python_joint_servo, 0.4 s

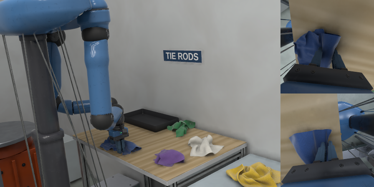R joints -46 -17 104 0 -87 -42, 250 -38 873, 1 0 -100, -100 2 -1, 11. L joints -26 -15 103 0 -87 -65, 311 104 877, 0 0 -100, 100 0 0, 34. Torso joints 845. Base. Camera -632 -1452 1544, 58 78 -22, 79 -61 -9
right.servo_j([-0.810, -0.293, 1.807, -0.004, -1.512, -0.740])
right.gripper.move(0.011)
left.servo_j([-0.449, -0.268, 1.799, 0.000, -1.525, -1.126])
left.gripper.move(0.034)
torso.move(0.845)
base.move(0.000, 0.000, 0.000)

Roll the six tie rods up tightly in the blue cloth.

right.servo_j([-0.796, -0.287, 1.800, 0.000, -1.512, -0.754])
right.gripper.move(0.004)
left.servo_j([-0.448, -0.268, 1.794, -0.001, -1.520, -1.127])
left.gripper.move(0.030)
